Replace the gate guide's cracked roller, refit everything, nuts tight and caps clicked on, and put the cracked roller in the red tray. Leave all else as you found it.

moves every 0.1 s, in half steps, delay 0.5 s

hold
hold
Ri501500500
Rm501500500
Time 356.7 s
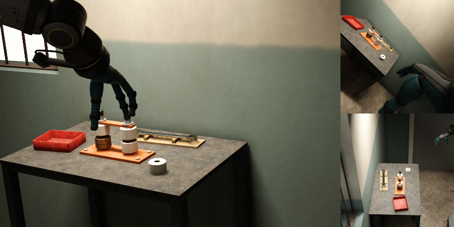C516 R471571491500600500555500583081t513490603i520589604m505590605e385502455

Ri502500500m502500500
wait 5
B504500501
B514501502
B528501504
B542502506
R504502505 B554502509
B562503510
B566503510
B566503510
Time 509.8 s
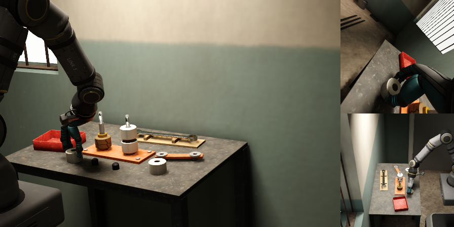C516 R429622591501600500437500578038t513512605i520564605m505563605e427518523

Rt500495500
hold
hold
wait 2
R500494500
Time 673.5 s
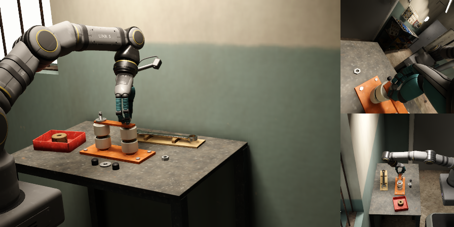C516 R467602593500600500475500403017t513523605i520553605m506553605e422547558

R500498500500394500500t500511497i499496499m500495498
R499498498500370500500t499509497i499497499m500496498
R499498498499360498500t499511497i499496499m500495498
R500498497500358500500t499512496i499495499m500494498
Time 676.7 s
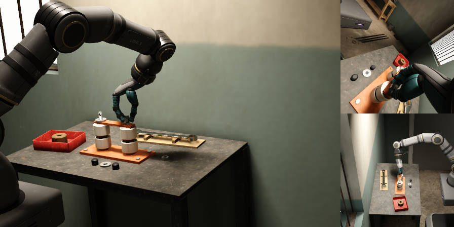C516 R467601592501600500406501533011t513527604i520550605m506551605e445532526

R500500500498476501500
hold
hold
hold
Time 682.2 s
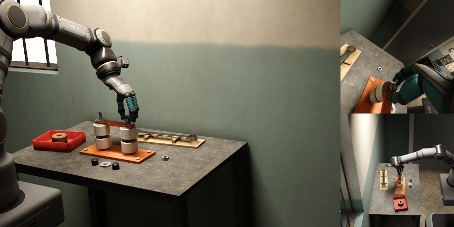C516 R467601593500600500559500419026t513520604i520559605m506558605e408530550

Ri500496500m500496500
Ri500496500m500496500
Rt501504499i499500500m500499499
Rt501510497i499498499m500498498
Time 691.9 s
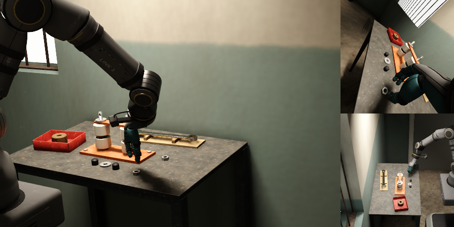C516 R473616561501600500467500595027t512520604i520560605m506560605e434518506

Rt501476499i495524498m500480466
Rt501482498i496516498m501490472
Rt500488497i496509498m501497484
Ri498505498m500499493
Rm500500495
hold
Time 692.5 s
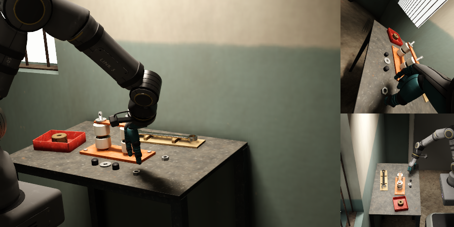C516 R473616561501600500467500595040t512506606i518574607m504542588e434518506

hold
hold
hold
hold
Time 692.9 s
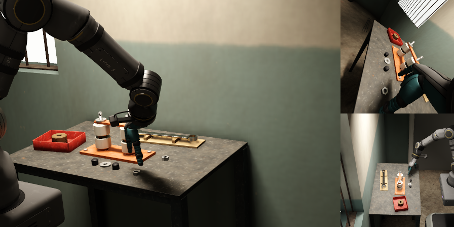C516 R473616561501600500467500595058t513491603i513587605m505536566e434518506

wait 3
R493502508t500506501i499497500
R483506517500502500500t500510499i499492497
R464512532500506500500t500514494i500489491
R449516545500508500500t500515487i500491489
R436520555500510500500t500511488i500492487
R431522561500510500500t500510492i500491493
R431522561500510500500t499500501i500498500m500500499
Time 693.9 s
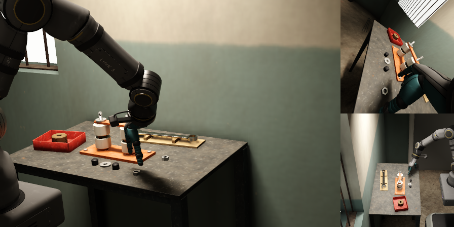C516 R472616561501600500467500595055t513492604i513583606m505536563e434518506

R433522557500508500500t500500499i500500499
R445516547500506500500t500502499i500499499
R460512534501506502500t501505497i501495497
R479506518t500507498i501493498m500500497
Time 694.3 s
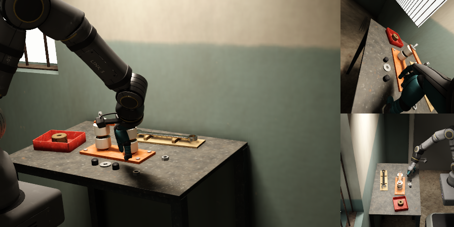C516 R464619568501600500472500596031t513509592i513570593m505536563e432517508

Rt500501500i500499500m500500501
R497500502500500500500t500502500i500498500m500501500
Rt500499500i499502501m500500502
Ri500501500
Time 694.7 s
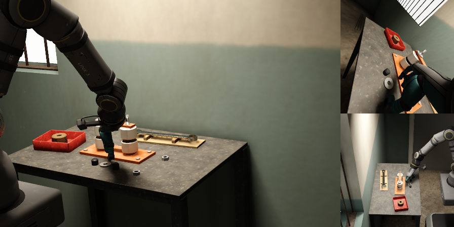C516 R453622577501600499476501597027t513512591i513567592m505536562e431517511

hold
hold
R501504502
R501510502
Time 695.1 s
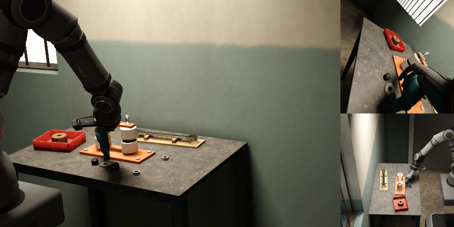C516 R451623579500600500477500597022t513516590i514563591m505537562e431517512

R500518503
R498524501
R498526501
R500526500
R500522500
R500518500
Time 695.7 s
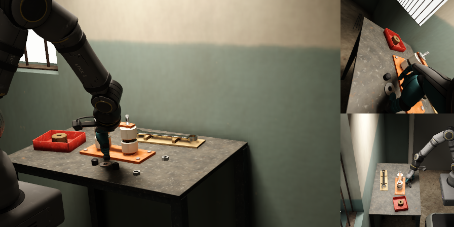C516 R451623579500600500477500597023t513515590i513564591m505536562e431517512

R500512500
R501508502
Ri500500501
hold
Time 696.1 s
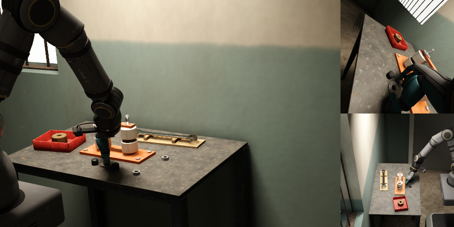C516 R451627579500600500477500597023t513515590i513564591m505536562e435519512

hold
Rt501504500i500496501
hold
hold
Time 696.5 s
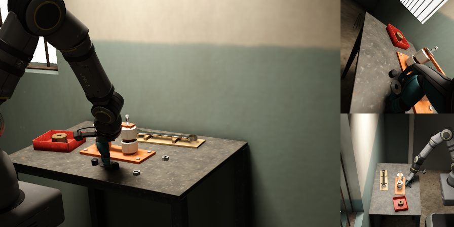C516 R451630579500600500477500597023t513515590i514564590m505536562e437521512

Ri500496501
Rt500502500i500496501
Rt500502500
Rt500503500i500496501
Rt500500501i500500501
Rt500501500i500499500m500500498
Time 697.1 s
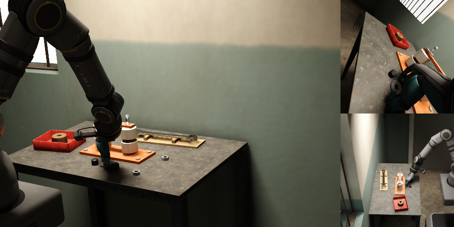C516 R451630580500600500477500597018t514518590i514561590m505536562e437521513

Ri500498500m500500497
Rt500502500
Rm500500497
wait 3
R502504499
R502502499
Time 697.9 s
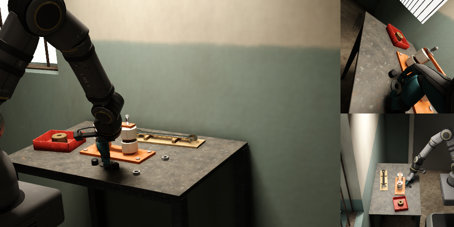C516 R451630580500600500477500597014t514520590i514558590m505536560e437521513

R502500499
R502496499
R502492499
R500488500
R500486500i500497499m500500499
R500488500t500502499
R500490500
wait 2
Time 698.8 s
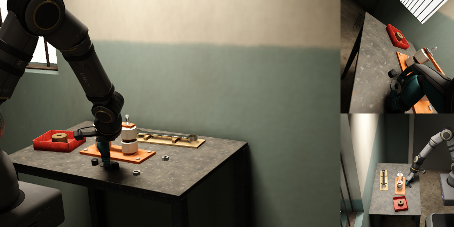C516 R451629579500600500477500597014t514520590i514558591m505536558e437521513

hold
hold
R505492496
R510486493
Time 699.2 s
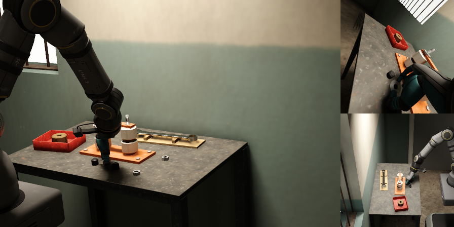C516 R451627579500600500477500597014t514520591i514557591m505536557e435519512

R519476486500502500500
R528472477
R538472470500504500500
R544480462500504500500
R551488458500506500500
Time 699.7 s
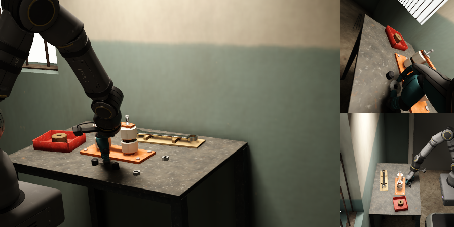C516 R452626579500600500477500597014t514520591i514558591m505536557e434519512

R554496455
R554500455500506500500
R554504455
R549510459500506500500
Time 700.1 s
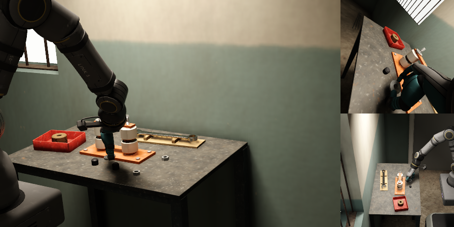C516 R457622575500600500479500598014t514520591i514558591m505536557e431517510

R544516462
R534520472
R525518479
R513512491
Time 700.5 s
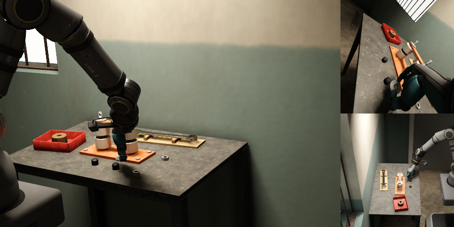C516 R464621568500600500481500598014t514520591i514558591m505536557e432517508

R506506495
hold
hold
hold
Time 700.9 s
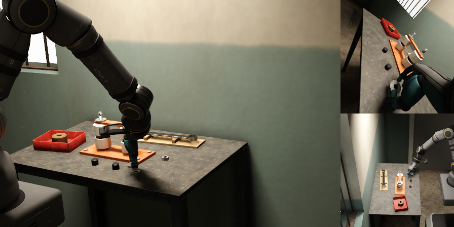C516 R472624562500600500484500599014t514520591i514558591m505536557e435519506

R501502502
R501504502500502500500
R501506502
R501508502
R501510502
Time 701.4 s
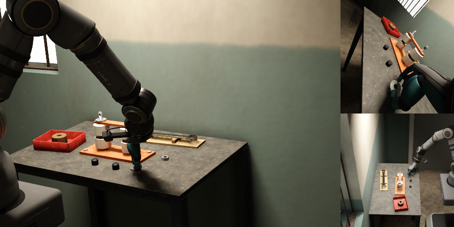C516 R473625561500600500484500599014t514520591i514558591m505536557e437520506

R501510502
hold
R500506500
hold
R500504500
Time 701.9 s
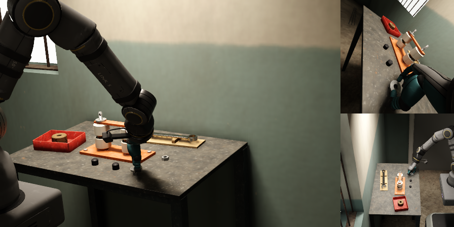C516 R473626562500600500484500599014t514520591i514558591m505536557e438520506

hold
hold
hold
hold
hold
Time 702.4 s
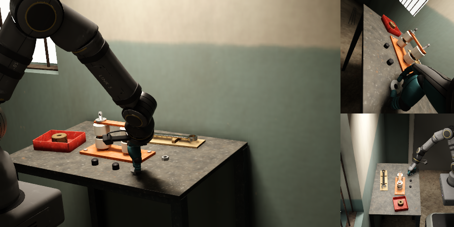C516 R473627562500600500485500599014t514520590i514558591m505536557e439521506

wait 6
Rt500501500i500498500
Rt501500500i500499500
Rt500499500i500501500
Rt500498500i500502500
Rt499497500i499503500
Rt499496500i499504500
Rt499495500i499505500m500500502
Rm500500504
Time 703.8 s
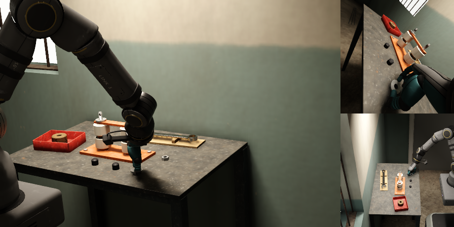C516 R473627562500600500485500599014t514520590i514558591m505536557e439521506

Rm500500504
Rm500500503
Rm500500502
hold
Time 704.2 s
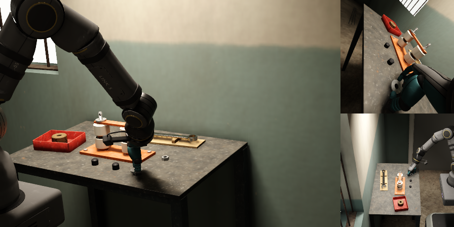C516 R473628562500600500485500599019t513517590i514561591m505536557e439521506

R500496500
R500492500
R500486500
R500480500
R501474502
R501470502
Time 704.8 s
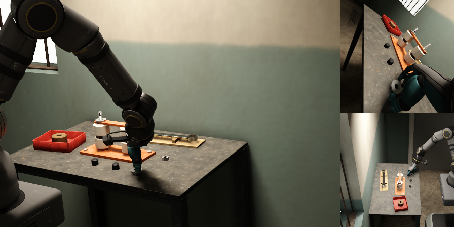C516 R473628562500600500485500599024t513514590i513564591m505536562e439521506

R501472502
R500476500
R500484500
hold
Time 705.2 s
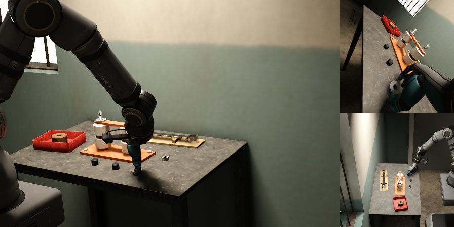C516 R473626562500600500484500599024t513514590i513564591m505536562e438520506

hold
hold
R501492502
R500486500
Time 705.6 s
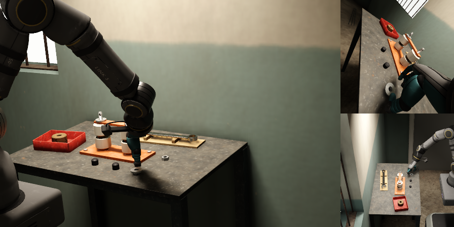C516 R473621562500600500485500599024t513514590i513564591m505536562e434518506

R500474500
R500468500
R501468502
R501474502
R502484499
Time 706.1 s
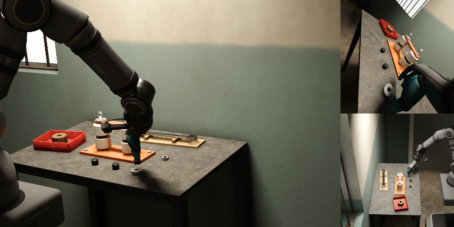C516 R473620562500600500484500599024t513514590i513564591m505536562e434518506

hold
R500496500
hold
hold
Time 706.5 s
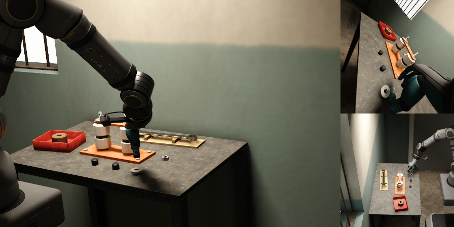C516 R473615562500600500485500599024t513514590i513564591m505536562e430516506

hold
hold
hold
Rt501499504i500503505m500500504
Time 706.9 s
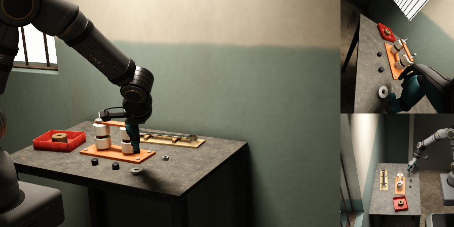C516 R473613561500600500485500599024t513514590i513564591m505536562e429515506

Rt501493510i501511511m499504519
Rt502484513i503519513m499519535
Rt502478510i504520508m500546538
Rt501482504i505511503m501546525
Rt498490500i505504500m501536509
Ri503502500m501518500
hold
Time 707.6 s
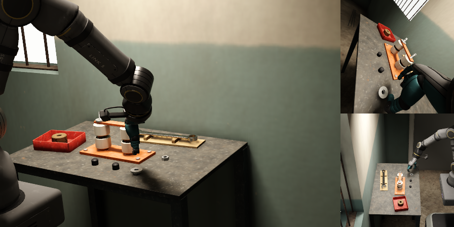C516 R473613562500600500484500599031t514510597i513572599m505537573e429515506

hold
R502504499500504500500t499502501i500494501m500497500
R502506499500510500500t499507501i500488501m500490500
R502512499500518500500t500511501i500486501m500487500
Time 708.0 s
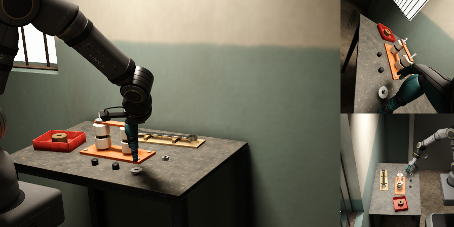C516 R473613562500600500484500599081t514490604i519587605m505584606e429515506

R502514499498524501500t500512501i500488500m500488500
R500516500498524501500i500489500m500488500
R500512500500520500500t500506499i500496500m500489500
R500508500t500503498i500495500m500495500
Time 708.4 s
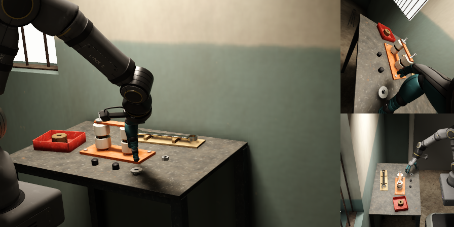C516 R473614561500600500486500599080t513491604i520583605m505586605e429515506

R500502500500506500500t500506499m500496500
Rt500499500
R501500502t500502500i500497500m500496500
Rt500504500i500499500m500499500
